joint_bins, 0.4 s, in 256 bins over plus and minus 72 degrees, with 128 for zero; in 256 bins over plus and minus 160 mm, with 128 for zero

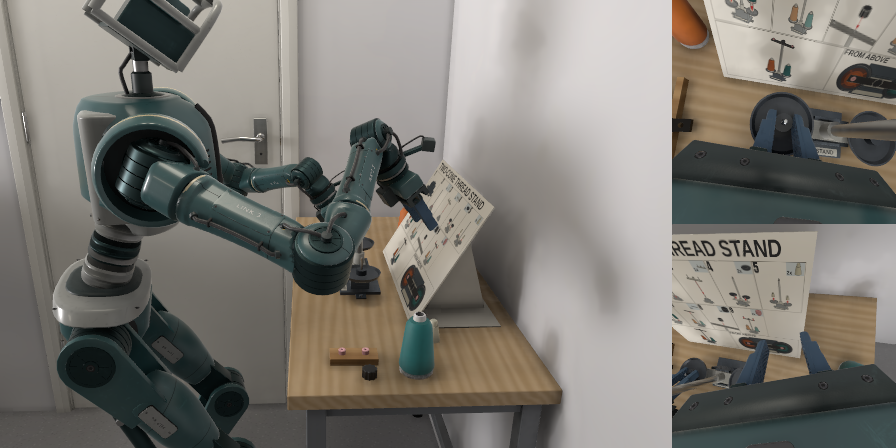R joints 66 37 -53 109 49 -92 -133, 550 -149 234, 58 9 -81, 16 -99 0, 44. L joints 39 39 -52 118 -150 81 45, 495 138 91, 58 -14 -80, -24 -97 -1, 22. Torso joints 355. Base. Camera 126 -1149 594, 22 92 -33, 97 -23 1

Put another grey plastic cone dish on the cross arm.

128 128 128 128 128 128 128 103 126 128 127 126 126 125 128 0 128 128 128 128
